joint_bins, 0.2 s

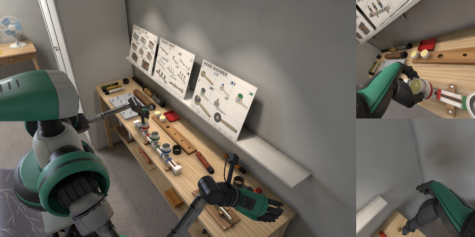R joints 14 42 27 115 27 -82 78, 500 -500 449, 73 26 -64, 34 -94 1, 96, tips 15 -12 123, 21 106 124, 4 106 125, -13 107 122, -28 104 102. L joints 23 40 -12 80 15 -71 48, 543 468 144, 0 0 -100, -74 -68 0, 35, tips 16 -22 124, 24 -71 125, 6 -73 125, -10 -40 62, -21 -39 56. Torso joints 396. Base. Camera 9 -760 1096, 45 68 -58, 84 -54 1

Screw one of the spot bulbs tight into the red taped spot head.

128 128 128 128 128 128 128 255 128 128 128 128 128 128 128 128 128 128 128 128 128 128 128 121 148 127 125 190 164 47 54 127 130 130 128 127 128 128 127 128 128 128 127 128 128 127 128 128 128 128
